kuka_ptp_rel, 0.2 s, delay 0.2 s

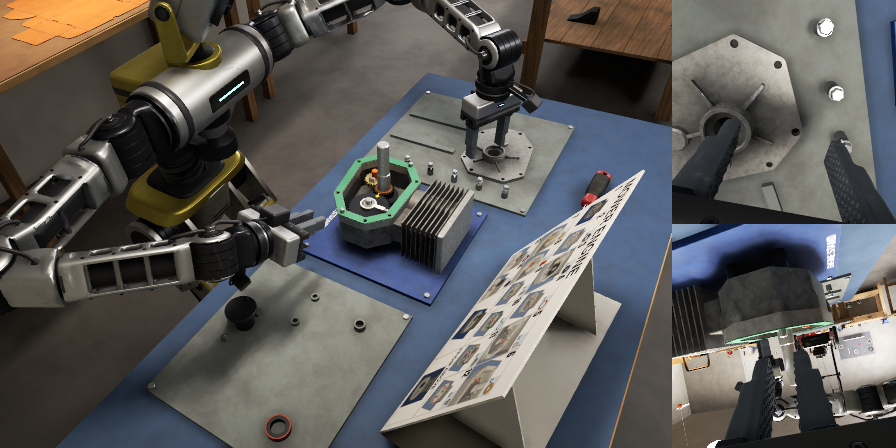R joints 94 83 -102 126 -32 38 109, 366 -144 957, 18 91 -38, -98 19 0, 16. L joints 115 35 -125 75 -64 77 0, 537 251 899, 0 0 -100, -51 -86 0, 66. Torso joints 314. Base. Camera 770 -687 1577, -40 61 -68, 87 49 -7

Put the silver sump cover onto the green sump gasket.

R: PTP_REL {A1 0.01, A2 -0.03, A3 -0.01, A4 0.01, A5 -0.04, A6 -0.03, A7 0.05}
L: PTP_REL {A1 -0.10, A2 1.04, A3 -0.68, A4 -0.53, A5 -0.58, A6 -0.31, A7 1.73}
